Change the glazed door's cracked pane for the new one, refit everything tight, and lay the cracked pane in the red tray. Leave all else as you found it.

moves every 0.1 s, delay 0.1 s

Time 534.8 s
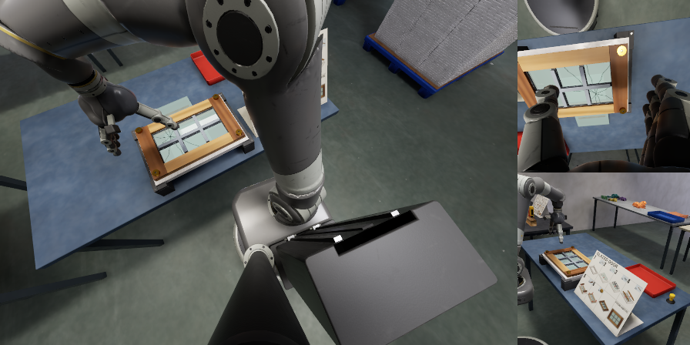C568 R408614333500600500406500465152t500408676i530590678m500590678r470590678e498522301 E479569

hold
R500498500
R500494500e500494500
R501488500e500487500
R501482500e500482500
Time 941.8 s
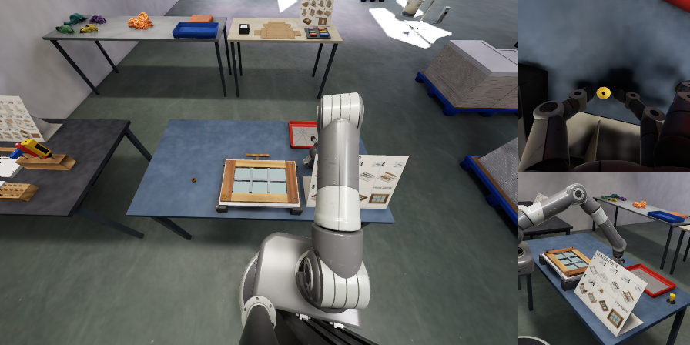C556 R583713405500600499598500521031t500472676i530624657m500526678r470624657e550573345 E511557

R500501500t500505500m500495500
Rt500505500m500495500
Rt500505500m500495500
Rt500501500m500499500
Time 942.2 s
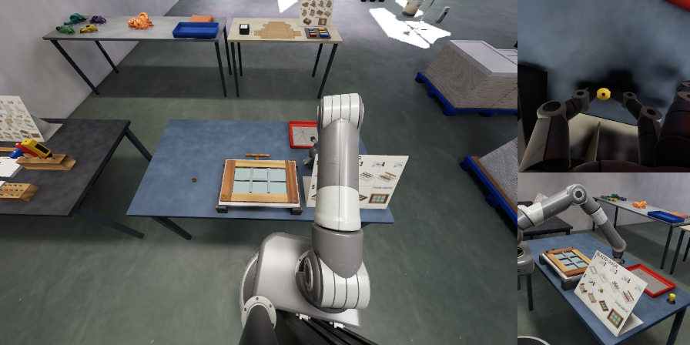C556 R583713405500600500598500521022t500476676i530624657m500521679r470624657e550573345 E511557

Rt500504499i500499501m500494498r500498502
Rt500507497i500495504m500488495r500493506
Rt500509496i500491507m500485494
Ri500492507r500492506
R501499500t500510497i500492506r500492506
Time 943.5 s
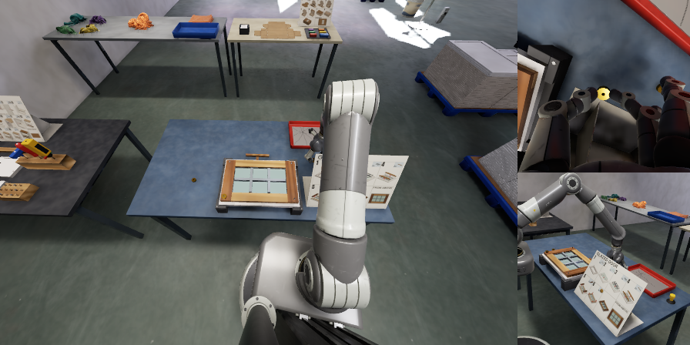C556 R578693404500600500584500554019t500477676i530601674m500519677r470599675e549557335 E511557

R484488495499463501500i500496501r500496501
R484488496499464501500
R485489497500464500500i500497501r500498501
R485488496500463500500
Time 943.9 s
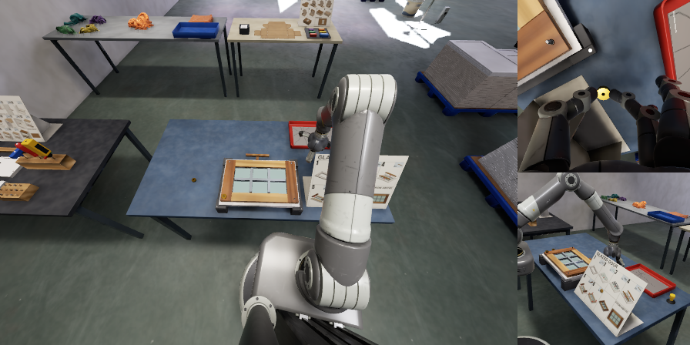C556 R571688402500600500542500591019t500477676i530596675m500519677r470594676e551552331 E511557

R484488496499463500500
R484489495499464500500
R484489495500464501500
R485488496500464501500
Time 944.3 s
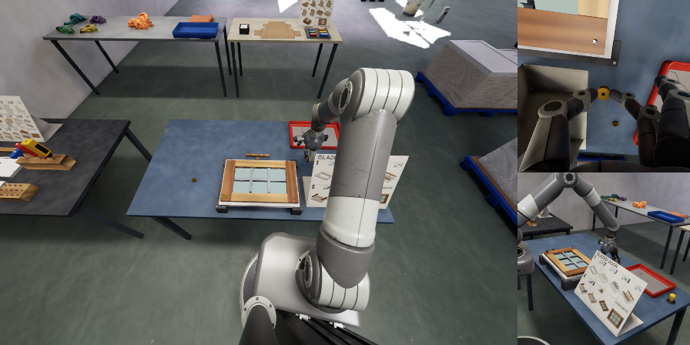C556 R564683400500600500485500599019t500477676i530594676m500519677r470595676e554548326 E511557

R485488496499464500500
R484488496499464500500
R484488496500463500500
R485488496500463500500
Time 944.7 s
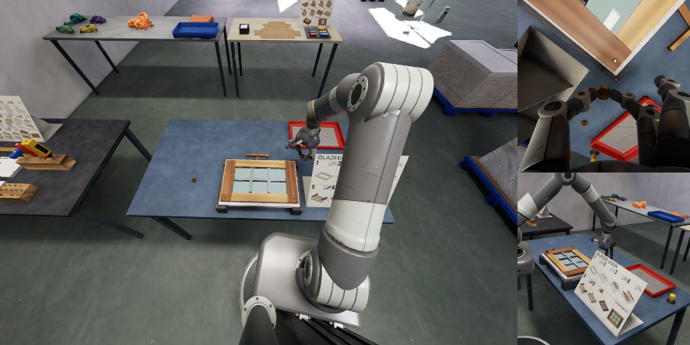C556 R557678399500600500433500575019t500477676i530594676m500519677r470595676e555545322 E511557

R484489495500464500500
R484489496500464501500
R487490497500464501500
R489495497499465500500
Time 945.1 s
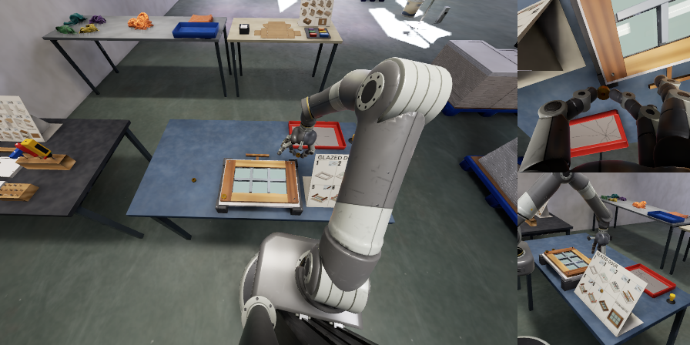C556 R550673397500600500404500526019t500477676i530594676m500519677r470595676e558542319 E511557

R489509497499472500500
R489522497500482500500
R493527498500491500500
R498524500
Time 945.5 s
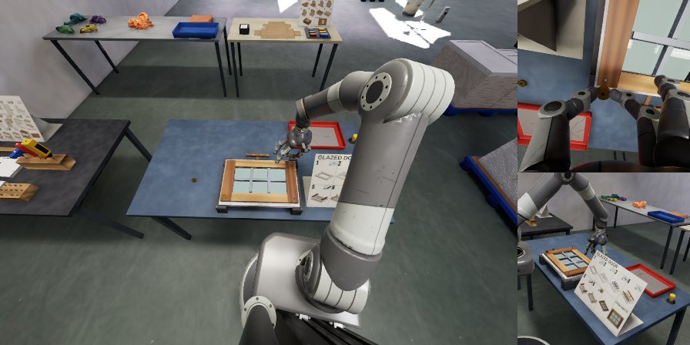C556 R545678396500600499401500489019t500477676i530594676m500519677r470595676e559546323 E511557

R500514500
hold
hold
hold
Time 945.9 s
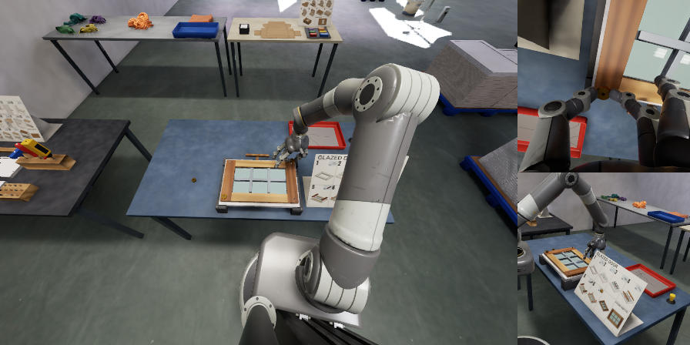C556 R545683396500600499401500488019t500477676i530594676m500519677r470595676e559547325 E511557

R501500500501500500500
R501502500
R500504500
R499506501
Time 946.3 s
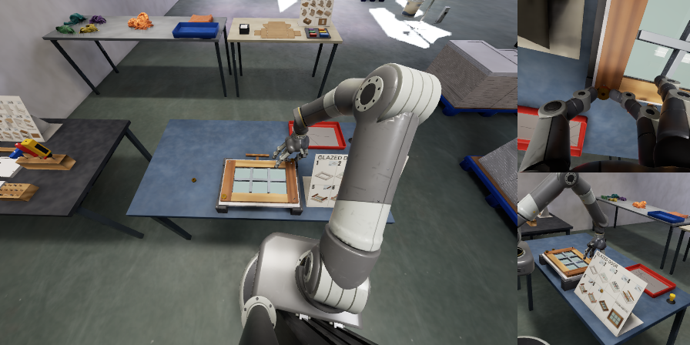C556 R545684396500600500401500488019t500477676i530594676m500519677r470595676e559548325 E511557

R500505501
R500505500501499500500
R500505499
R500505499500500500500
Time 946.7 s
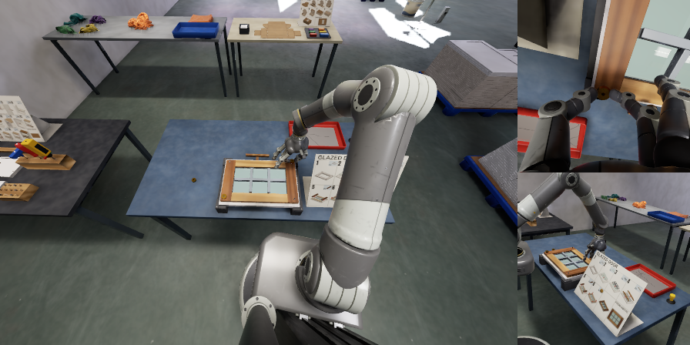C556 R545686396500600501401500488019t500477676i530594676m500519677r470595676e559549326 E511557

R500505500
hold
hold
hold
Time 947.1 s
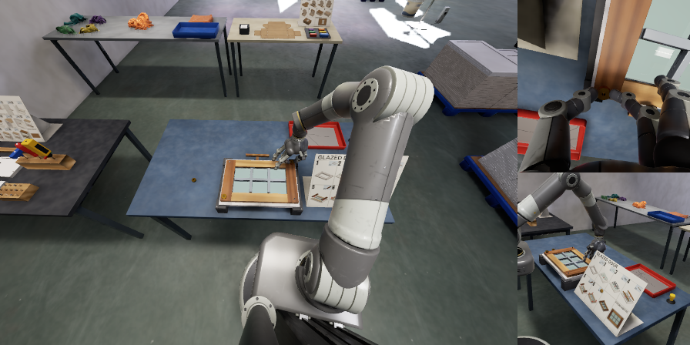C556 R545688396500600501401500488019t500478675i530594676m500520678r470595676e559549327 E511557

R500501500500502500500t500510496i500501500m500484494
R501501500500521500500t500515494m500477491r500501500
R501501501500542500500m500476490
R501501501500552500500
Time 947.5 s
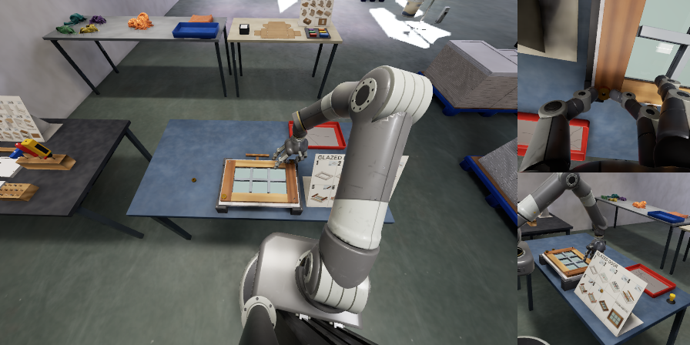C556 R545688396500600501401500511018t500479675i530595676m500520678r470595676e556549327 E511557

R501501501500554501500i500499500r500499500
R501501501500554501500
R501500501500554500500
R501500501500554500500e476499500
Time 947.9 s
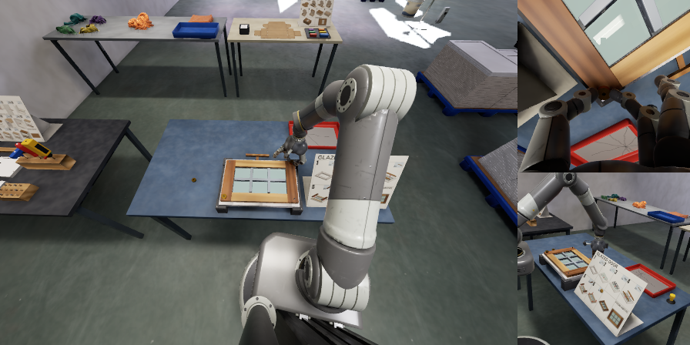C556 R545688396500600500441500581018t500479675i530594676m500520678r470595676e548548327 E511557

R501501501500554500500
R502501501500554500500
R502501501500553500500
R502501501501553500500
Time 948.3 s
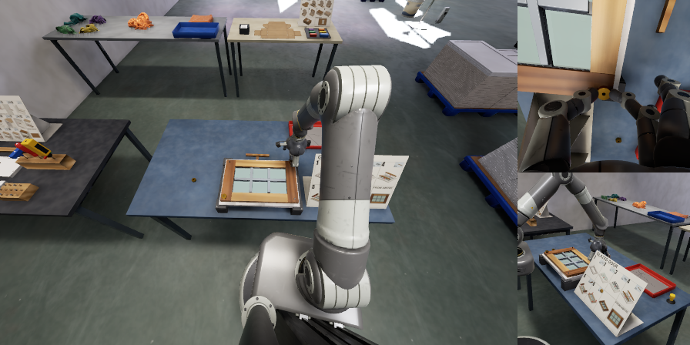C556 R545688396500600500520500598018t500479675i530594676m500520678r470595676e538548328 E511557

R502501500501554500500
R501501500500554500500
R501501500500553500500
R502501500500553500500
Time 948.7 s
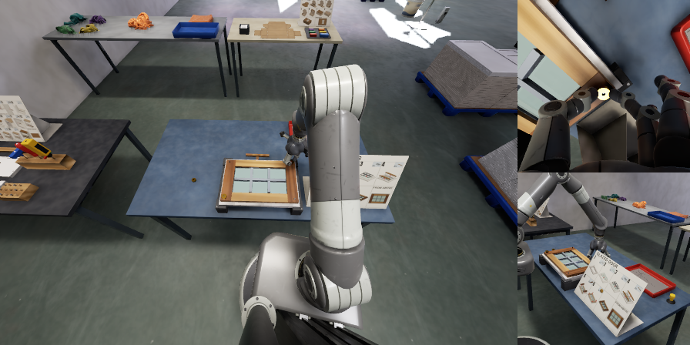C556 R545688396500600500586500551018t500478675i530594676m500519677r470595676e529549327 E511557

R501501500500553500500t500512496m500481493
R501501500500553500500t500505499m500493498
R501501500500549500500t500499500m500501500
R501501500500512499500t500498500m500502500
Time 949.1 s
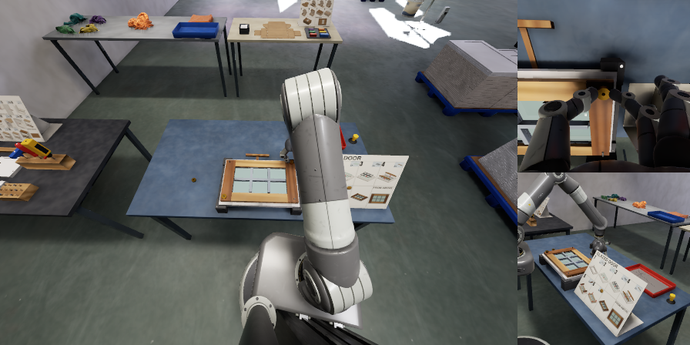C556 R545688396499600501596501472019t500477675i530594676m500520678r470595676e519552328 E511557

R501501500500469499500t500497500m500503500
R501501500500450500500t500497500m500503500
R501500500500446500500
R500500499500446500500t500499499
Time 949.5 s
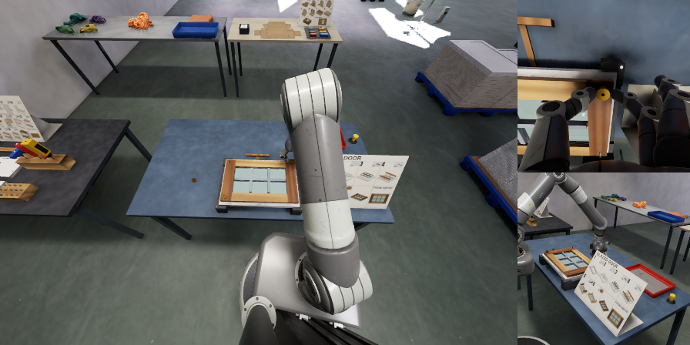C556 R545688396500600501599500515027t500473676i530594676m500523678r470595676e526550328 E511557

R500499500500447500500
R500499500500447500500i500509496m500501500r500509496
R500500500500447500500i500514493r500514493
R500500500500447500500t500500501i500514492m500501500r500514492
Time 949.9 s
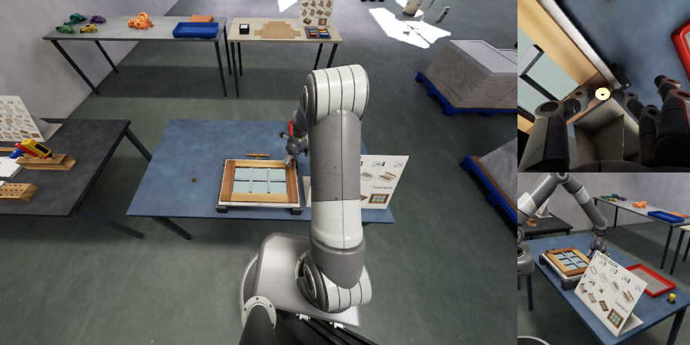C556 R545688396500600501555499584028t500473675i530599674m500524678r470599674e536548327 E511557

R500500500500447499500t500499501i500515490m500501500r500515490
R500500500500447499500i500514490r500514490
R500500500499447500500i500512491m500501500r500512491
R501500500499447500500i500508493r500508494
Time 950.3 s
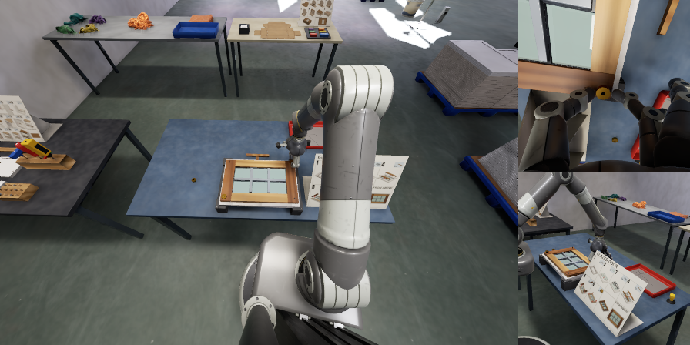C556 R545688396500600501474499597030t500472676i530617663m500525678r470618663e545548327 E511557

R501500500500447500500i500505496r500505496
R500500499500447500500
R500500499500447500500t500503500i500502498m500497500r500501499
R500500500500448500500t500505500m500495500
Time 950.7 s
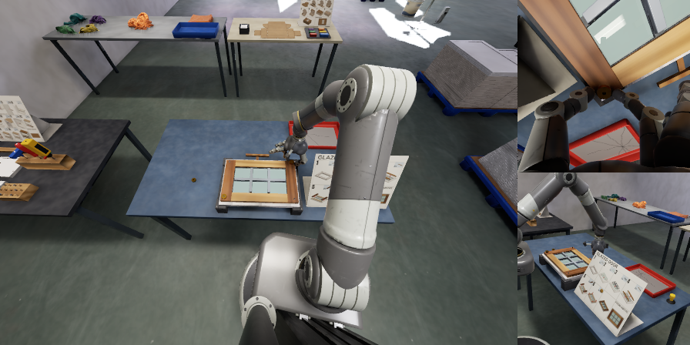C556 R545688396500600501411500546031t500472676i530624657m500526678r470624658e554548327 E511557

R500500500500450500500m500495500
R500500500500468500500t500505500m500499500
Rt500505500
R500500500500499500500
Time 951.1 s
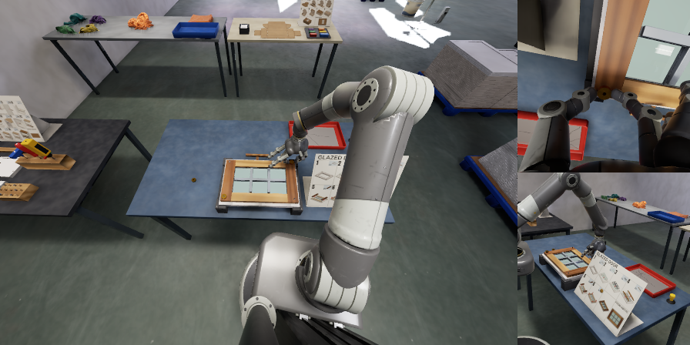C556 R545688396500600501401500487023t500477676i530624657m500524679r470624657e559549326 E511557

Rt500504499i500499501m500489497r500498502
R500500500500503500500t500509496i500497503m500480493r500494505
R500500500500521500500t500514494i500494505m500473489r500493506
R500500500500543500500t500514494i500492506r500492506
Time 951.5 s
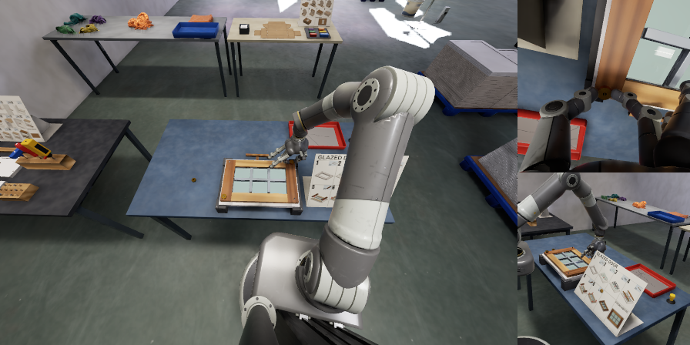C556 R545688396500600501400500494020t500479676i530623658m500522678r470621660e558549327 E511557

R500500500500552500500t500515494i500492506m500474489r500492506
R500500500500553500500i500492506r500492506
R500500501500553500500i500492505m500475490r500492505
R500499501500553500500i500492505r500492505
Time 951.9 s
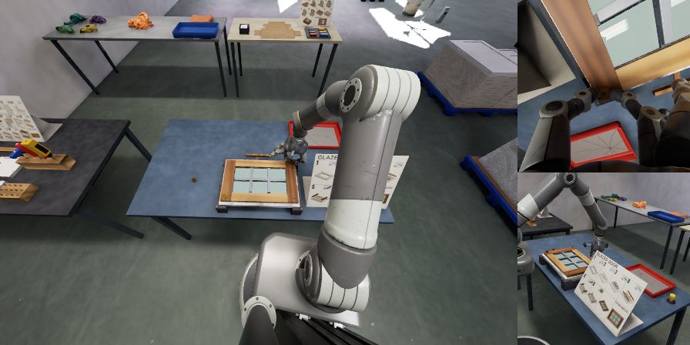C556 R545688396500600500426500567019t500479675i530613665m500521678r470612667e550548327 E511557

R500499501500553500500i500492505r500492505
R501500501500553500500i500494504r500492505e478499500
R501500501501553500500i500494504r500493504
R501500501501553500500i500493504
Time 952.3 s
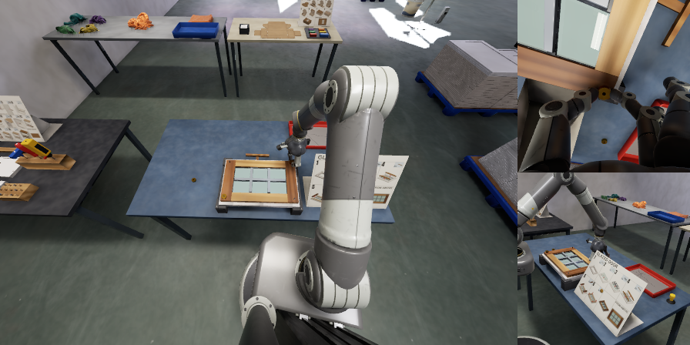C556 R545688396500600500500500600018t500479675i530604671m500520678r470602673e540548327 E511557

R501499501500553500500i500493504
R501500501500553500500i500493504r500498501
R501500501500553500500
R501500501501553500500
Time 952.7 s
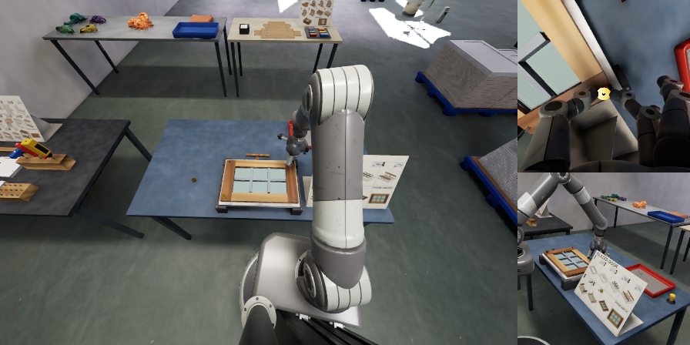C556 R545688396500600500574500567018t500478676i530597676m500520678r470599675e531549328 E511557

R501500501501553500500
R501500501500553500500t500513495m500481493r500499500
R501500501500553500500t500505499m500493498
R502500501500548500500t500499500m500501500r500501500
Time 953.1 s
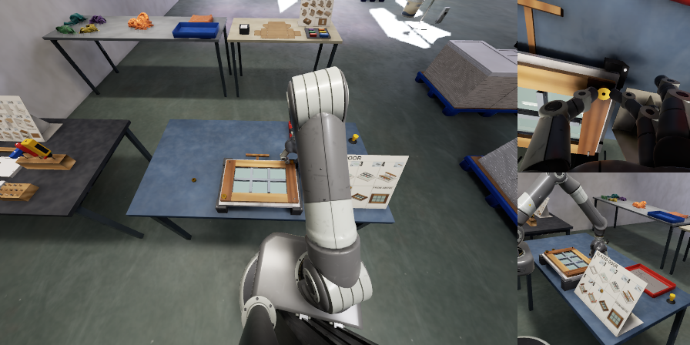C556 R545688396500600500600500491019t500478676i530595677m500520678r470597676e522551328 E511557

R502500501500511500500t500498500m500502500
R502500501500469499500t500497500m500503500
R502500500500450499500t500496500m500503500
R500500499500446500500
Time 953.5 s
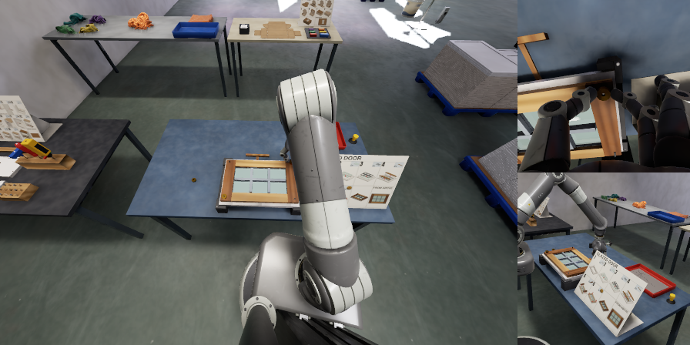C556 R545688396500600501600500494025t500475676i530595677m500523678r470599675e524550328 E511557

R499500499500446500500t500498499
R500500499500447500500
R500500499500447500500i500515492m500501500r500511493
R500500500499447500500i500520488r500518489
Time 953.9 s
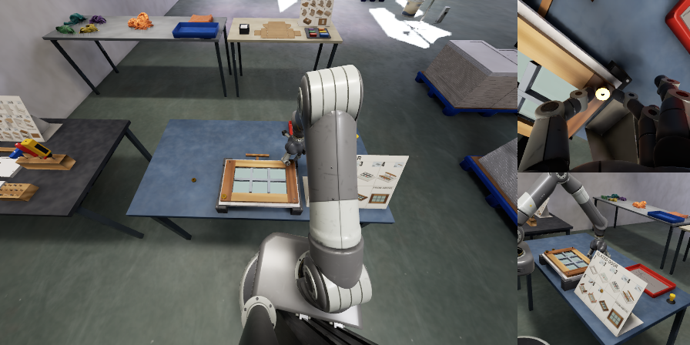C556 R545688396500600501571499571029t500472675i530595676m500525678r470599675e534548327 E511557

R501500500500447500500i500521487
R501500500500447500500i500515489r500513490
R500499500500447500500t500500501i500511492r500509492
R500500500500447500500i500507494r500508493
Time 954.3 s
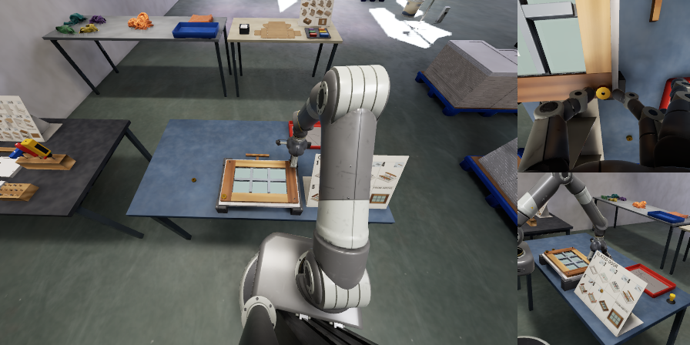C556 R545688396500600501495499600030t500472675i530619662m500526678r470617663e544548327 E511557

R500500500500447499500
R500500500500448499500
R500500500500448500500
R500500500499447500500t500504500m500496500r500501499
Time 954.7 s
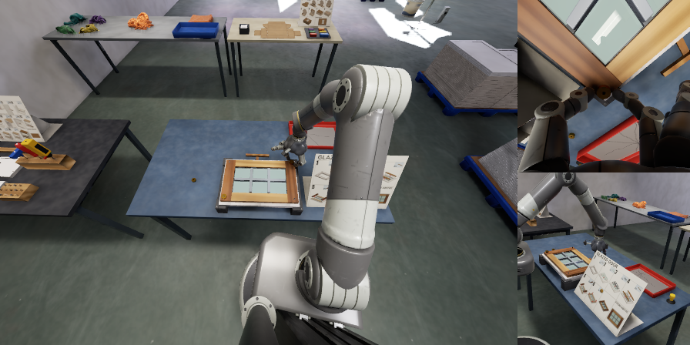C556 R545688396500600501423500564031t500472676i530624657m500526678r470624658e552548327 E511557

R501500500499447500500t500506500m500494500
R500500500500450500500t500506500
R500500500500468500500t500506500m500499500
R501500499500489500500t500503499m500495498
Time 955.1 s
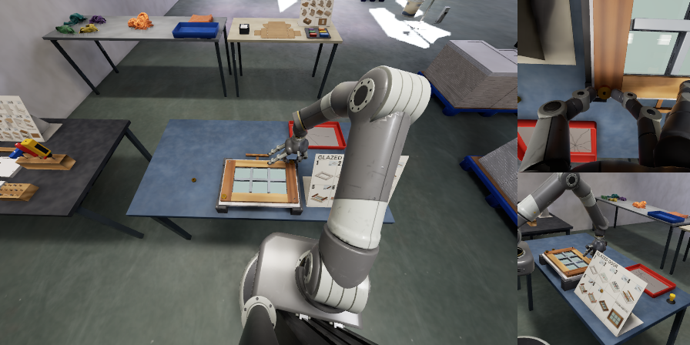C556 R545688396500600501400500491023t500477676i530624657m500523679r470625657e560550327 E511557

Rt500508497i500495504m500484494r500495504
Rt500513494i500493506m500475490r500493506
R500500499500504500500t500515494i500492506m500473489r500492506
R500500499500522500500t500515494i500492506m500473489r500492506
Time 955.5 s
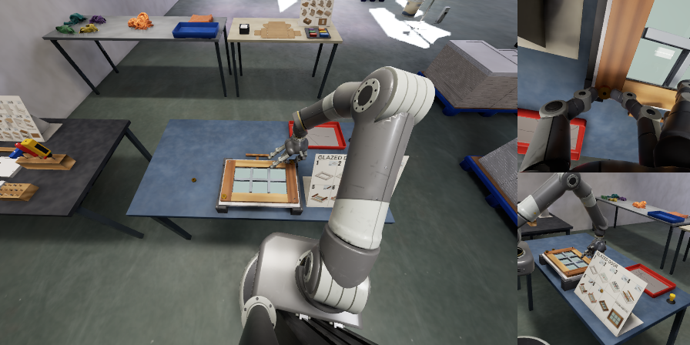C556 R545688396500600501401500488019t500479676i530619661m500521678r470620661e560550327 E511557

R500500499500542500500i500492506r500492506
R500500500500552500500i500492505r500492505
R500500500500554500500i500492505r500492505e478497500
R500500500500554500500i500492505r500492505
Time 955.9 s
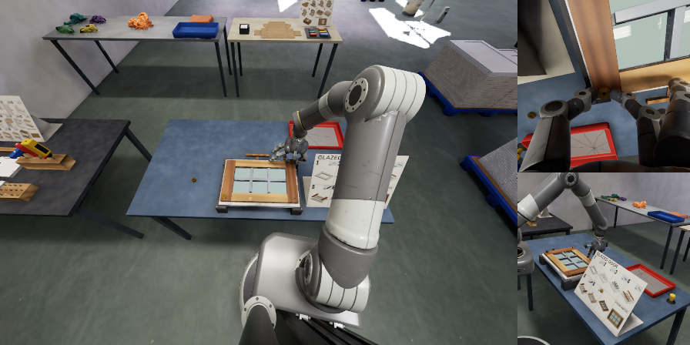C556 R545688396500600500413500550018t500479675i530609668m500520678r470610668e552548327 E511557

R500500500500553500500t500515494i500492505r500492505
R500500500500553500500i500492505r500492504
R500500501500553500500i500493504r500492504
R500500501501553500500m500475489r500493504
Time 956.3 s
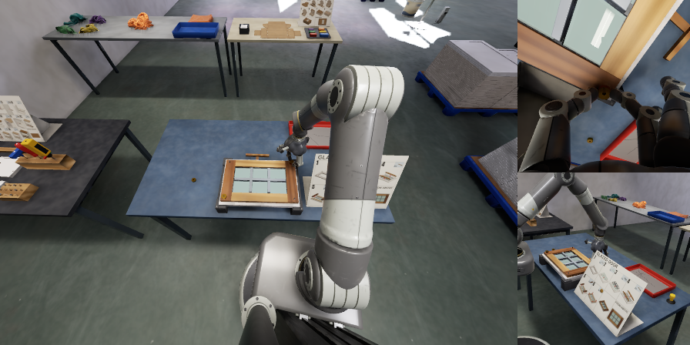C556 R545688396500600500479500598018t500479676i530600674m500520678r470600673e543548327 E511557

R500500501501553500500
R500500501500553500500
R501500501500553500500
R501500501501553500500
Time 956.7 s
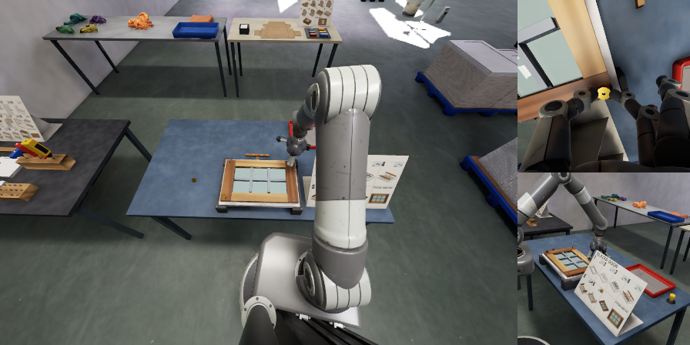C556 R545688396500600500559500581018t500478676i530597676m500519678r470595676e534548328 E511557

R501500501501553500500
R501500501500552500500
R501500501500552500500t500513495m500481492
R501500501500553500500t500505499m500492498
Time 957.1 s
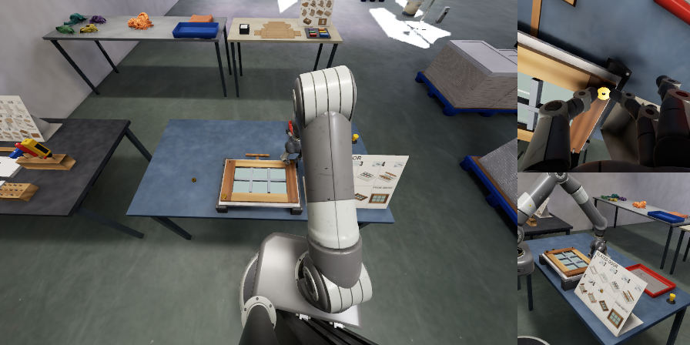C556 R545688396500600500599500512018t500478676i530597676m500519678r470595677e525550328 E511557

R501500501500548500500t500499500m500501500
R501500501500511499500t500498500m500502500
R501500501500469499500t500497500m500503500
R502500500500450500500t500496500m500503500
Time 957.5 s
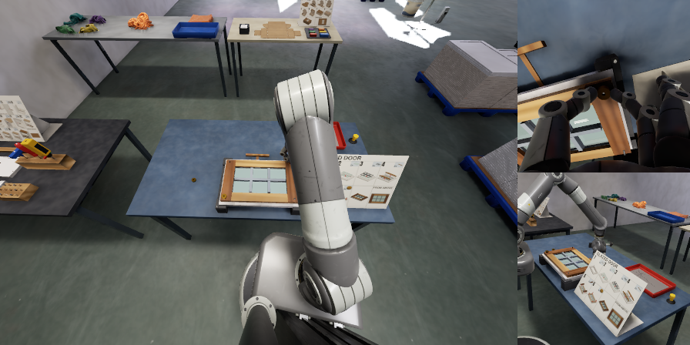C556 R545688396500600500597500475023t500476676i530597676m500522678r470595677e523551328 E511557

R501500499500446500500t500496500
R500500499500446500500t500497499
R499500500500447500500t500499499i500503498m500502499r500504498
R500500500500447500500i500515491r500517491
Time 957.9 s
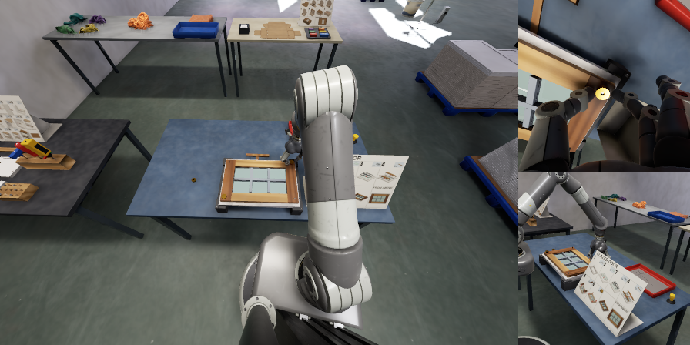C556 R545688396500600500584500555030t500472676i530597676m500525678r470595677e532548327 E511557

R501500500500447500500i500520487m500501500r500522486
R500500500500447500500i500518488r500520486
R500500500500447500500i500514490r500513490
R500499500500447500500t500500501i500509493r500509493
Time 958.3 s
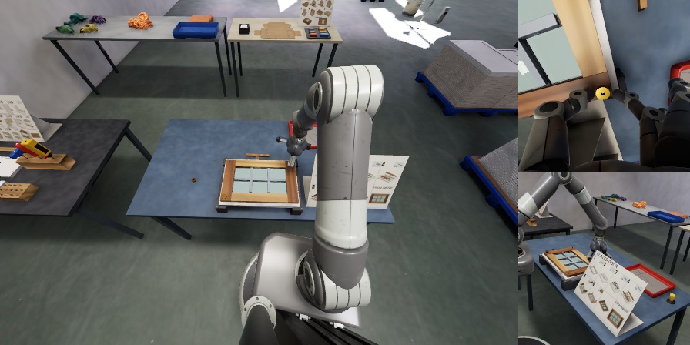C556 R545688396500600501515499599031t500472675i530617663m500526678r470617663e542548327 E511557

R500499499500447500500r500506496
R501500499500448500500i500502498
R501501500499448499500e515502501
R500500500499447499500i500501499
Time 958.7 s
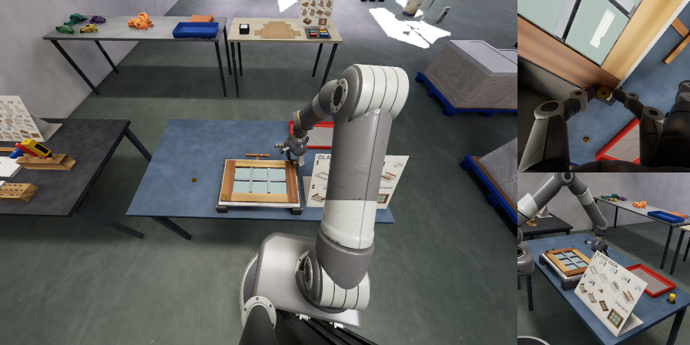C556 R545688396500600501438499578031t500472676i530624658m500526678r470624657e550548327 E511557

R499500500500447500500t500504500m500496500
R501500500500447500500t500506500m500495500
R501500500500450500500m500495500
R500500500500468500500t500506500m500499500
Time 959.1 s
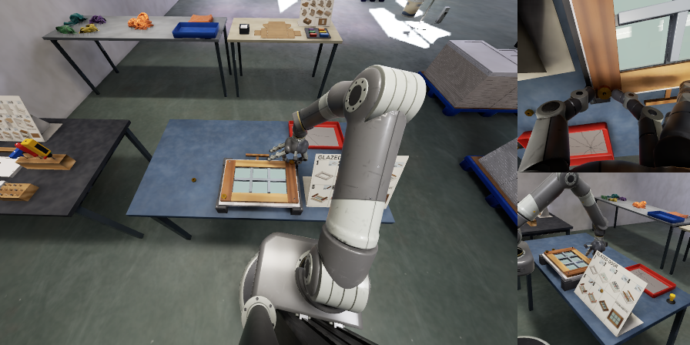C556 R545688396500600501400500506025t500475676i530624657m500524679r470624657e558549327 E511557

Rt500502499m500496499
R500500500500499500500t500506498i500497503m500488496r500497502
Rt500511495i500493506m500478492r500494505
R500500500500503500500t500515494m500474489r500493506
